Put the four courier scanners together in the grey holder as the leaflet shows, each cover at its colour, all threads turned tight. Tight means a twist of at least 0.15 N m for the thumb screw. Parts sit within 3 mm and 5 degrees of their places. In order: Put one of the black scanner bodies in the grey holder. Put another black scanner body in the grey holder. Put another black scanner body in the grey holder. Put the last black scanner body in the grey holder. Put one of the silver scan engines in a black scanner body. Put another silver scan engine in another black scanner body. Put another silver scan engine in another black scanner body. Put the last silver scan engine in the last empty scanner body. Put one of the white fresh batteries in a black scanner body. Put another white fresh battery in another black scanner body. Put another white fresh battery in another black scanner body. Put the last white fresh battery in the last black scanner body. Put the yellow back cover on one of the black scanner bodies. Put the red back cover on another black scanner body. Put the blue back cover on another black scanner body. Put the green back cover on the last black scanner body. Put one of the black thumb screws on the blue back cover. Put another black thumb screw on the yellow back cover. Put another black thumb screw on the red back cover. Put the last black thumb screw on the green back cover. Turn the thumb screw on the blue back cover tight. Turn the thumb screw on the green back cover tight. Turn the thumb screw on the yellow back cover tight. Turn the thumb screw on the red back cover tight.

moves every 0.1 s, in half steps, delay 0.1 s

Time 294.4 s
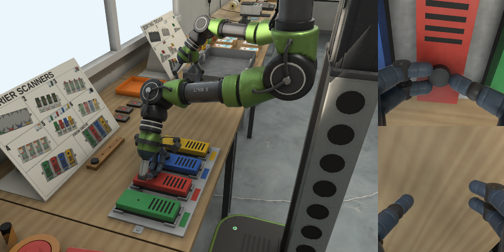C531 R499630559500600500598500520067t500457645i512542647m488542646e584561511 L474646423501600503468503405016t500517629i512483631m488484630e554560407

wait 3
Lt500499500i500502500m500501500
Lt500499500i500501500m500501500
Lt500502500i500498500m500498500
Lt500503500i500497500m500497500
Lt500504500i500495500m500495500
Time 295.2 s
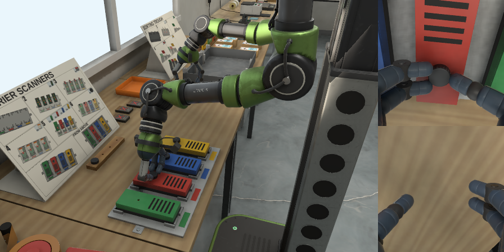C531 R499630559500600500598500520067t500457645i512542647m488542646e584561511 L474646423501600503468503405019t500518630i512482631m488483631e554560407

Lt500507500i500494500m500493500
L502498501
L502494501
L503480499
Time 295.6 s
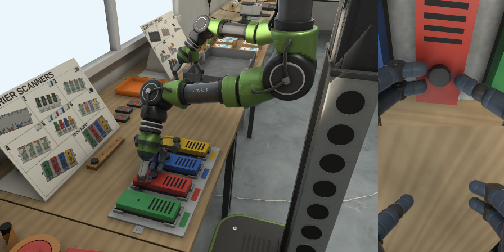C531 R499630559500600500598500520067t500457645i512542647m488542646e584561511 L474646423501600503468503405030t500524630i512477631m488477631e554560407

L499466502500502500500
L477456511500516500500
L450454525500532500500
L417462540497552501500
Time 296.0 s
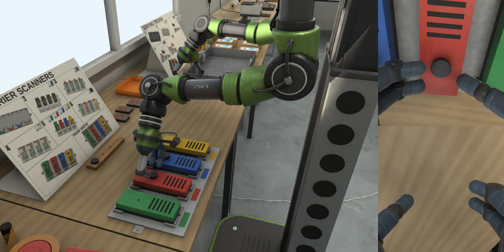C531 R499630559500600500598500520067t500457645i512542647m488542646e584561511 L471640425501600503463503407033t500526630i512476631m488476631e553560407

L391472552497566501500
L376484560499576502500
L373494561499578502500
L375510562498578504500
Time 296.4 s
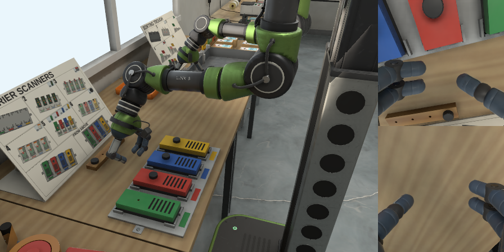C531 R499630559500600500598500520067t500457645i512542647m488542646e584561511 L452636434502600501428502430033t500526630i512476631m488476631e538561413

L379524559500576504500
L393536553500568504500
L411540542501556503500
L442530528501536503500
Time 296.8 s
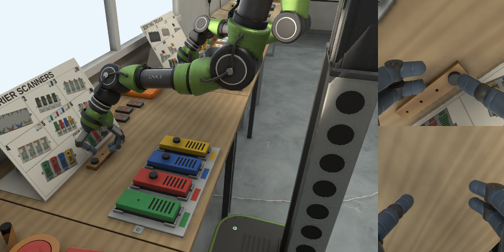C531 R499630559500600500598500520067t500457645i512542647m488542646e584561511 L430641445501600499405501470033t500526630i512476631m488476631e521558420

L468516516503520504500
L488504506
L500500500502504501500
hold
